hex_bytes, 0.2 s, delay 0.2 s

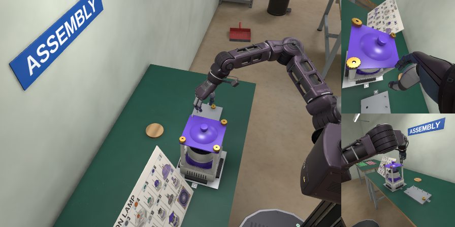R 112 848 798, 5 100 3, -87 6 -49, 39, tips 13 13 105, 20 65 105, 6 65 105, -8 34 55, -18 33 50. Base. Camera 1124, -3 74 67, 100 3 0

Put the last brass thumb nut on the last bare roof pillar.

68E66B90A7E77FF7E9843800800800800800800800800800800800800800800800800800800
